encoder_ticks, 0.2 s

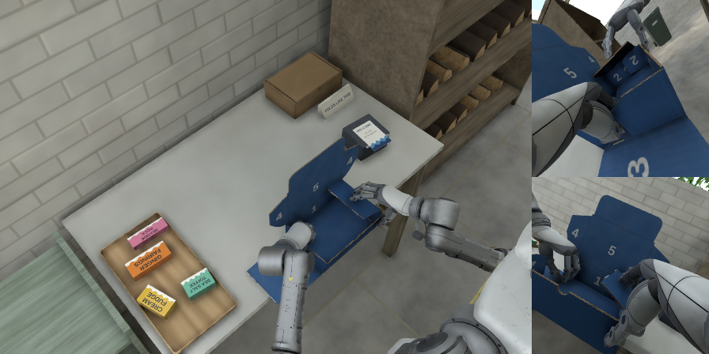R joints -1 14 -36 133 -17 -60 38, 519 -91 884, 48 27 -84, 85 8 51, 98, tips 9 -7 133, 25 107 135, 7 107 135, -11 108 131. L joints 29 41 -38 110 72 -50 -34, 593 95 817, 19 -27 -94, -20 93 -31, 0, tips 19 -49 131, 25 -64 136, 6 -62 133, -11 -58 131. Torso joints 706. Base. Camera 81 634 2173, 46 -37 -81, -67 -74 -4
2034,2210,1637,3556,1853,1370,2485,98,9,-7,133,25,107,135,7,107,135,-11,108,131,2374,2519,1619,3304,2871,1475,1664,0,19,-49,131,25,-64,136,6,-62,133,-11,-58,131,706,0,0,2048

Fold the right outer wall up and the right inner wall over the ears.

2132,2261,1622,3562,1996,1225,2439,93,10,-3,134,26,106,136,7,107,135,-11,108,131,2371,2515,1615,3296,2875,1478,1654,0,18,-55,129,23,-51,132,6,-62,133,-11,-56,130,706,0,0,2048
